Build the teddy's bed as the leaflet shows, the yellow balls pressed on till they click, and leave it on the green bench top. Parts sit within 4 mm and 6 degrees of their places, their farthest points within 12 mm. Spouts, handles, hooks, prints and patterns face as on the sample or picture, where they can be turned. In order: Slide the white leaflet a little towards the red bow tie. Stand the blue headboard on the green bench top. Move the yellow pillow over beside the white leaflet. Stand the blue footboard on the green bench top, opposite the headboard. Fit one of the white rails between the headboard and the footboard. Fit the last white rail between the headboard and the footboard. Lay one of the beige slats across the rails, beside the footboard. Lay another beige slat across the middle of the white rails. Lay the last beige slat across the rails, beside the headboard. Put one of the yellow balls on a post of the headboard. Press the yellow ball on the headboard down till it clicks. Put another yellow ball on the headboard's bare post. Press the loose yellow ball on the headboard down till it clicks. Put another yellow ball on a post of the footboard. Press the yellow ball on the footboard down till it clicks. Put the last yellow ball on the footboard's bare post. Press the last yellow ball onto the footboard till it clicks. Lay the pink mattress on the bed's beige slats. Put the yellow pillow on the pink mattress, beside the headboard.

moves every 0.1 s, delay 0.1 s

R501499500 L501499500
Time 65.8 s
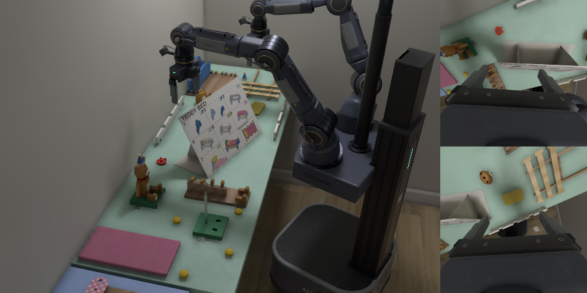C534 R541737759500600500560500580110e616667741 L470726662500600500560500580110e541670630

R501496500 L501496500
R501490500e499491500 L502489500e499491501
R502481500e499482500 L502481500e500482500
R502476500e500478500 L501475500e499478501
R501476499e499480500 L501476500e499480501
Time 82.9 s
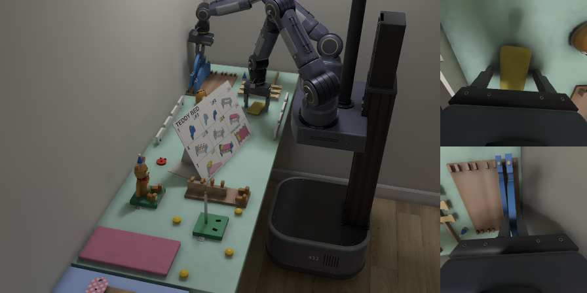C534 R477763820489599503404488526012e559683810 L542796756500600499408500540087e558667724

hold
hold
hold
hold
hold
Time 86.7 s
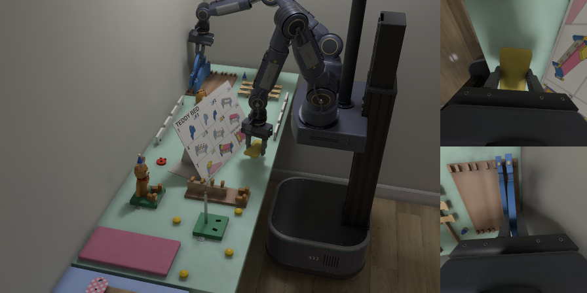C534 R476762820489599503404488526012e558683810 L535787660500600499413500550052e559654657

L500514500
L500516500
L501514500
L501510500
L501505500
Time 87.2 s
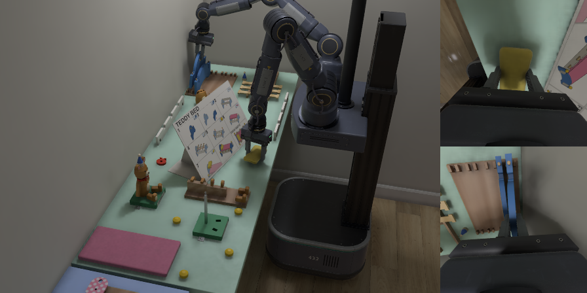C534 R476763820489599503404488526012e558683810 L535794660500600499413500550052e550659659

hold
hold
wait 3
L501500501
hold
hold
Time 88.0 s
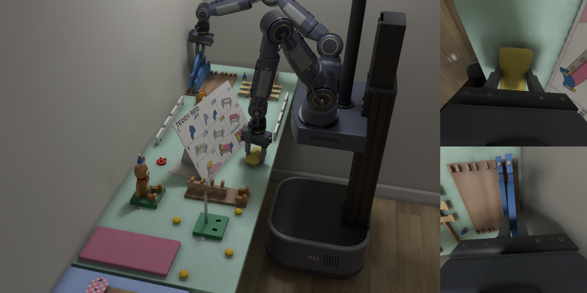C534 R476762820489599503404488526012e559683811 L535796660500600499413500550052e548660659

L501499500
hold
L501499500501500500511
hold
hold
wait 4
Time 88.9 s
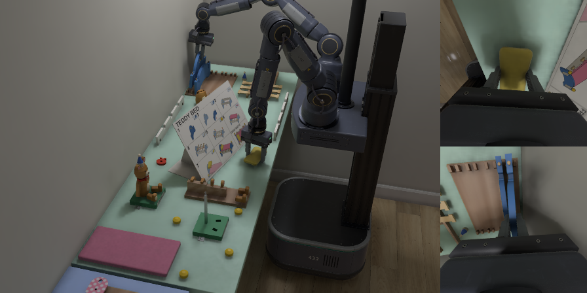C534 R476762820489599503404488526012e559683811 L535796660500600500413500550052e548660658

hold
hold
hold
hold
hold
R500493496500499502500 L501491500
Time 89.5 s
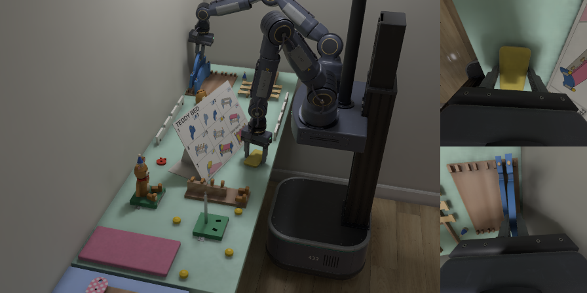C534 R476762820489599503404488526012e559683811 L535796660500600500413500550063e548660658

R499485491501499504500 L501483500
R497472482502499506500 L501479500
R496463473502499508500 L501481500
R496455465503499510500 L501488500
R497452459503499511500
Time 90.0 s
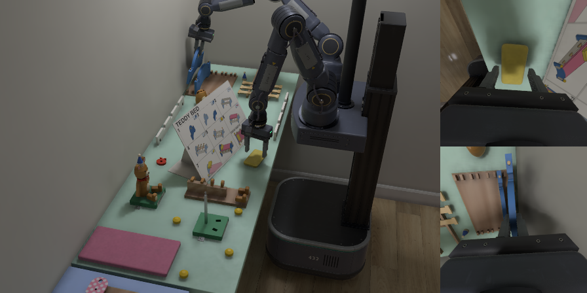C534 R475752812480598505405480524012e563675807 L535788660500600500413500550063e558654657

R500455454502499508500
R505461452501499505500
R511476456500499500500
R516492461499499494500
R522510461497499488500
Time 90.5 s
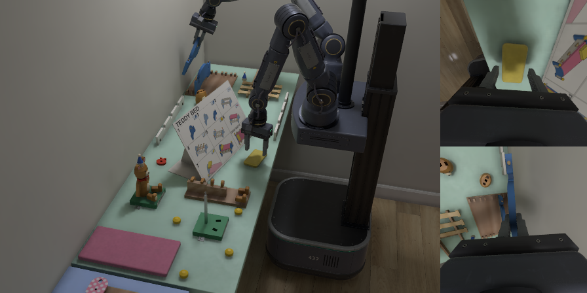C534 R476731789469595508408468521012e571663797 L535787660500600500413500550063e559654657

R527522459496500484500
R528530454496499483500
R524533451496498485500
R516534453497496491500
R509535459498495496500
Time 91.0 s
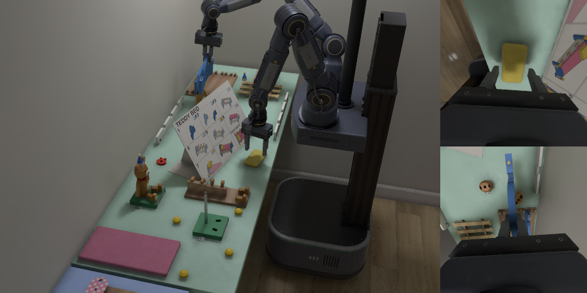C534 R489746762497600501402497520012e562668786 L535787660500600500413500550063e559654657

R504537471499497498500 L501499500
R502539483500498499500
R502532492
R501519498
R501508501
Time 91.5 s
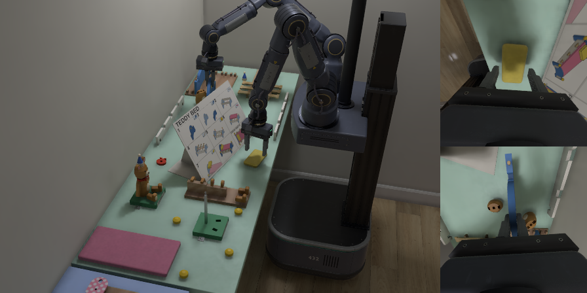C534 R490765750500600500401500515012e555675782 L535787660500600500413500550063e559654657

hold
hold
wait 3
R501499501
R501499502
hold
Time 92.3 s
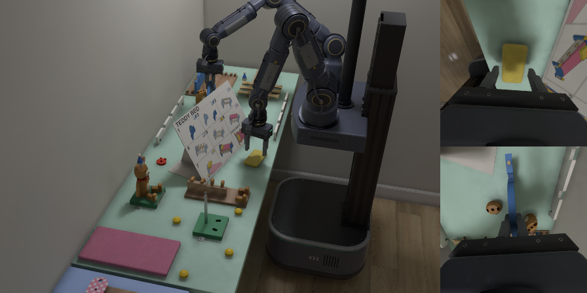C534 R490766751500600500401500515012e555675782 L535787660500600500413500550063e559654657

hold
hold
R501503501
R501507501
R501509501
R502507500499500500500
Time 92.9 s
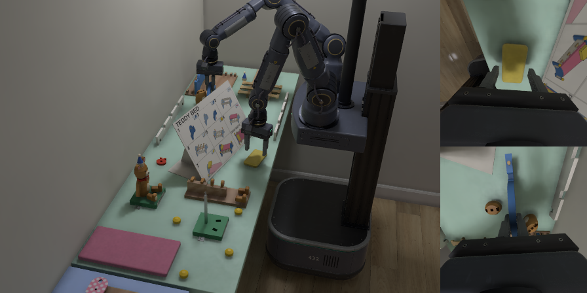C534 R490769751500600500401500515012e554676782 L535787660500600500413500550063e559654657

R502505500
R501502501
hold
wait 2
R501499500500500500525
hold
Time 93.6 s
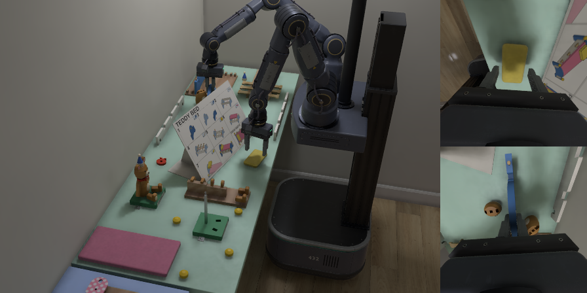C534 R491771751500600500401500515012e554677782 L535787660500600500413500550063e559654657

hold
hold
hold
hold
hold
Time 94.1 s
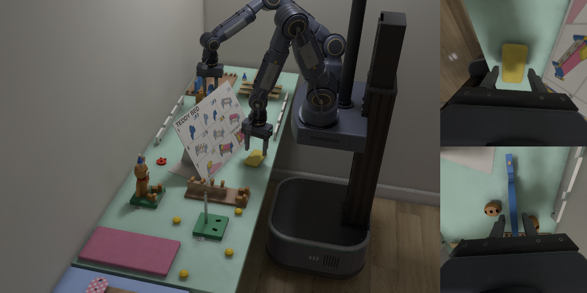C534 R490771751500600500401500515037e554677782 L535787660500600500413500550063e559654657

hold
hold
R501493501 L501498506500505500474
R501486501 L501496513500511500500
R501477500 L501493524500520500500
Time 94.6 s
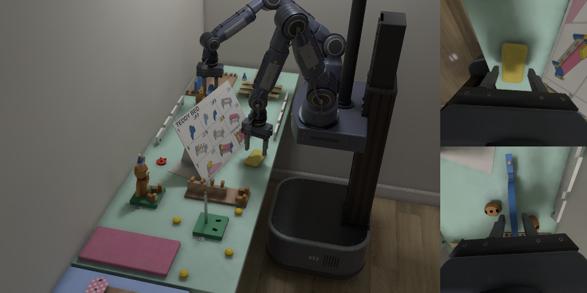C534 R490769751500600500401500515037e555676782 L535787662500600500416500554063e559653658

R501472500 L502491535500529500500e504496508
R501472502 L503489543500536500500e504496510
R501475505 L504488548500540500500e503497511
R500484514500501500500 L506489550500543500500e500498512
R499495526500502500510 L508490550500543500500e497499513
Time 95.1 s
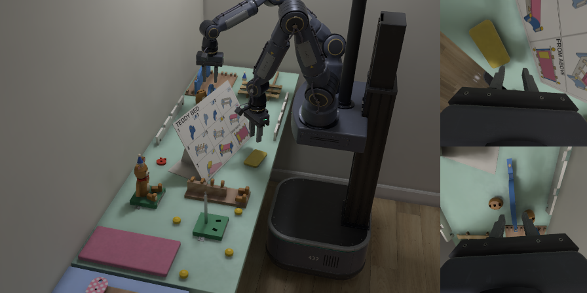C534 R490757752500600500401500515037e558672783 L536782680500600500456500590037e561652662

R498506540500502500500 L510491550500543500500e494500514
R497512549500503501500 L512492548501543500500e492501515
R496515556500503501500 L515494549501543500500e490502518
R496514560500503500500 L516495550501543500500
R494510561500503500500 L516497550500543500500
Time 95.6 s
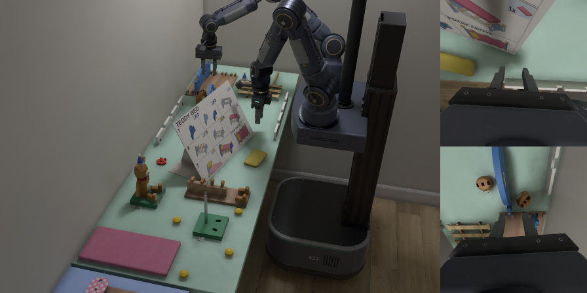C534 R488761777500600500402500520037e560674797 L542778710499600500544500590037e557652673

R493506559500503501500 L516498549500542500500
R490504560500503501500 L517498550501543500500
R488502556500503500500 L516498549501542499500
R488503549 L514499545501538499500
R491506537501502500500 L512500538500532500500
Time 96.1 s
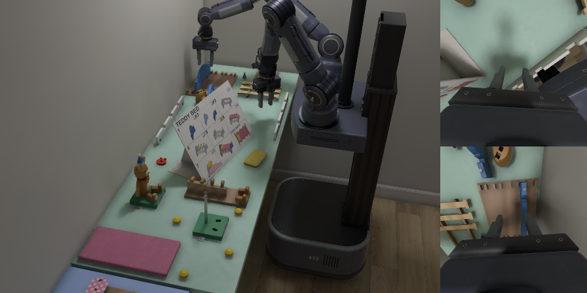C534 R484764807499600499403500525047e559680807 L550777734500600500593500537037e551656686

R494509523 L509500527500523500500
R498510511 L506499517501514500500
R500506503 L503499507501506500500
R501502500500500500500
hold
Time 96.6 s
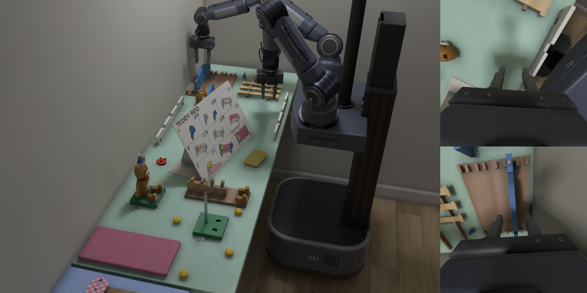C534 R481768818500600500404500527047e556687810 L554777747500600500600500500037e547660695

hold
hold
hold
R500498498 L500500499
R500498497 L500500498
hold
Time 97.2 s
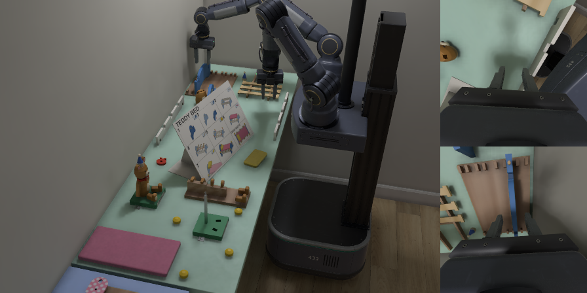C534 R480768818500600499404500527047e556687810 L554777747500600500600500500037e547660695

hold
hold
R501505500
R501510500
R501517499
R501520499
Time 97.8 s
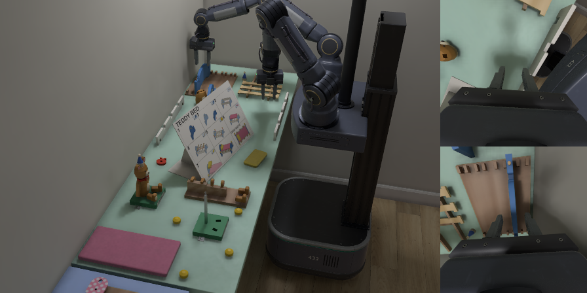C534 R480771818500600499404500527047e555689810 L554777747500600500600500500037e547660694

R501522499
R501521500
R501516499
R501511499
R501505500
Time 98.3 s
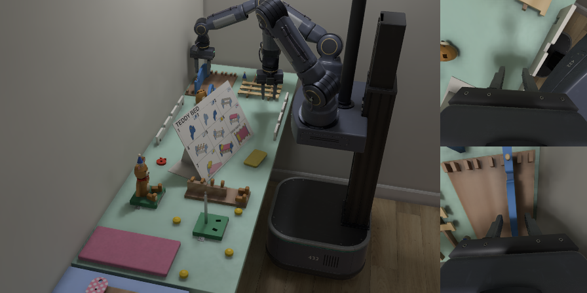C534 R481782818500600499404500527047e553693811 L554777747500600500600500500037e547660694

R501501500
hold
R500499499500500500460
R500499499500500500460
R501499499500500500460
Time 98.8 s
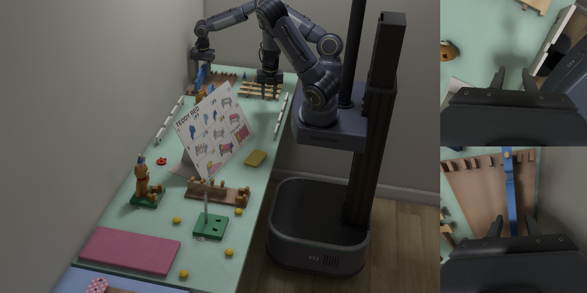C534 R480783818500600499404500527047e553694811 L554777747500600500600500500037e547660694

hold
R501499499500500500467
hold
hold
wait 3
R501493500
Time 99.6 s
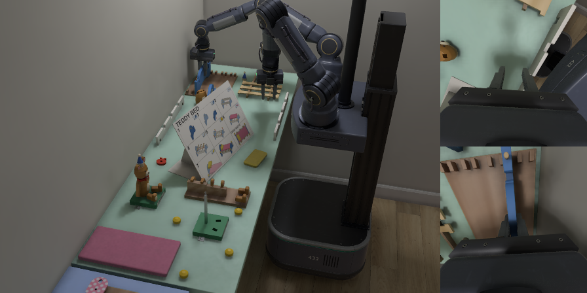C534 R481783818500600499404500527012e553693811 L554777747500600500600500500037e547660694

R501487499
R501478499
R504472497
R512468491500499501500
R521468484499497501500
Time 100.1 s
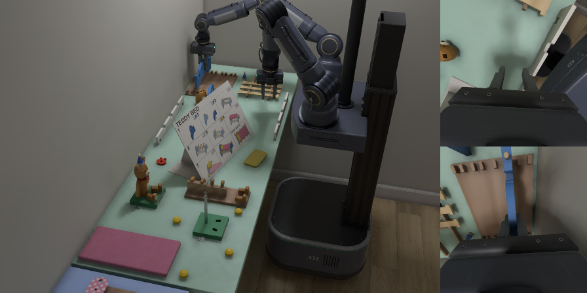C534 R483772816499600499404499526012e557686811 L554777747500600500600500500037e547660694

R531469477499495500500
R538472472499495500500
R539479469499495500500
R538487467499494500500
R535499466500494499500
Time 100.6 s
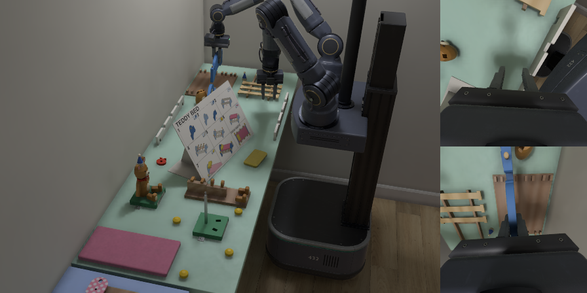C534 R499760803498600498402499518012e570669810 L554777747500600500600500500037e547660694

R532508465501495499500
R528512466501496499500
R523511469501496499500
R517508477501497500500
R510504486
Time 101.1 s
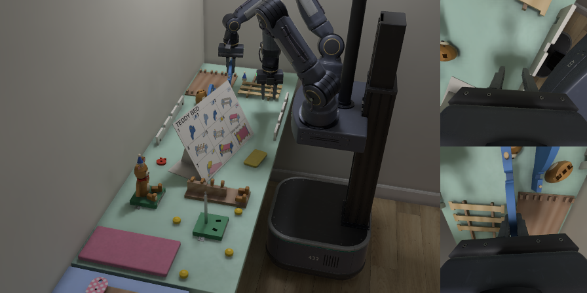C534 R514765786500600499400500509012e576662805 L554777747500600500600500500037e547660694

R505501493
hold
hold
R501499500500499500500
hold
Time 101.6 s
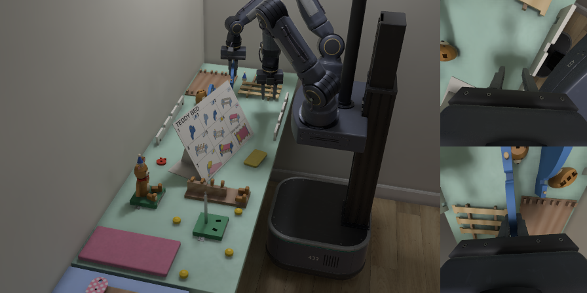C534 R516766783499600499400499509012e577661804 L554777747500600500600500500037e547660694

hold
B499501499
B496507490
B489517473
L501499498 B482528456
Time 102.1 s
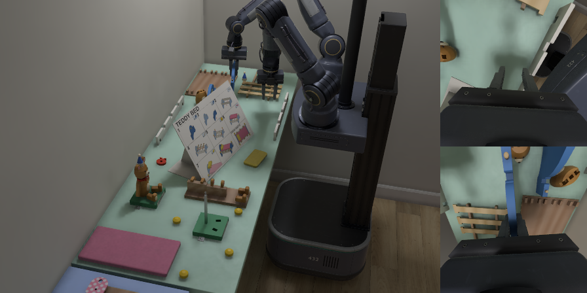C534 R518766784500600499401500510012e578661803 L555777747501600500600499498037e547660694

B477537444
B476539442
B477536445
B481529454
B489518471
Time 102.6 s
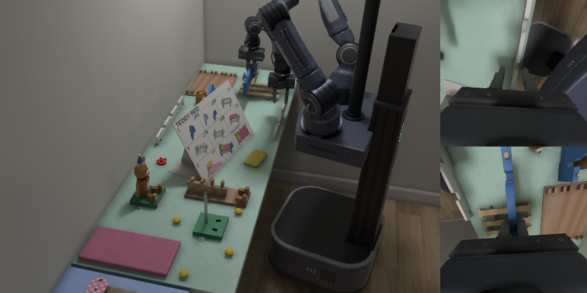C534 R539765781499600500405499531012e603661787 L568777737500600500597500477037e548660688

hold
hold
hold
hold
hold
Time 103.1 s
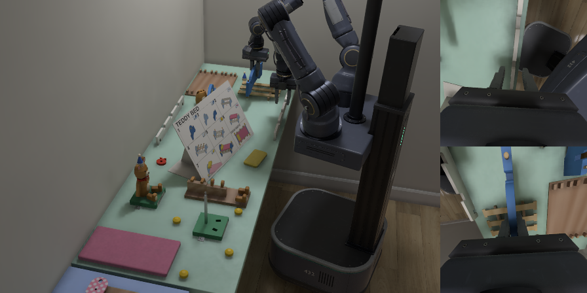C534 R541766781499600500406500533012e605661786 L568777737501600500597500475037e548660687

hold
hold
L501507499
L501514499
L501521499
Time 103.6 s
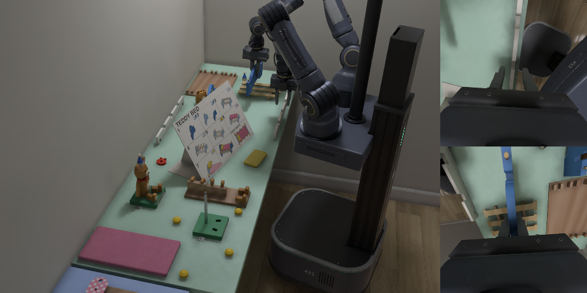C534 R541766781499600500406500533012e605661785 L568780736501600500597500475037e548661690

L501524499500501501500
L501525499
L501525500
L501521500
L501515499
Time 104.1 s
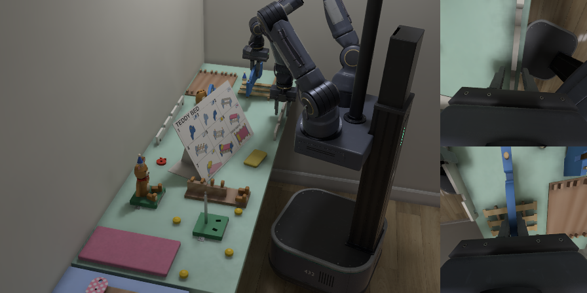C534 R541766781499600500406500533012e605661785 L569792736500600500597500474037e548666699

L500508499
hold
hold
L501499499500500500463
hold
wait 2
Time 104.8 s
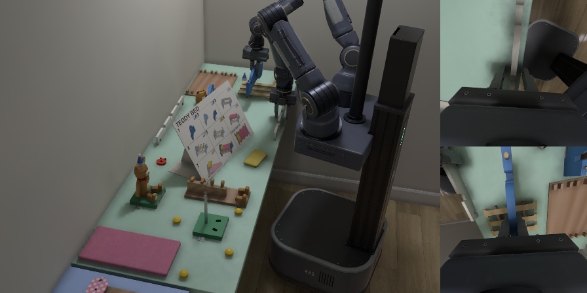C534 R541766781499600500406500533012e605661785 L569795736500600500597500474037e548669703

hold
hold
hold
hold
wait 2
L500492500
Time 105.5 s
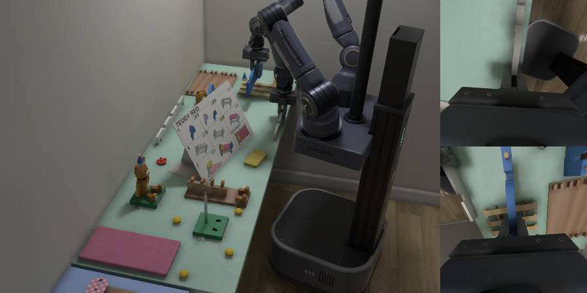C534 R541766781499600500406500533012e605661785 L569795736500600500597500474008e548669703

L500484499500499500500
L496475493501498500500
L492468486501496500500
L486462479501493499500
L482460472502490499500
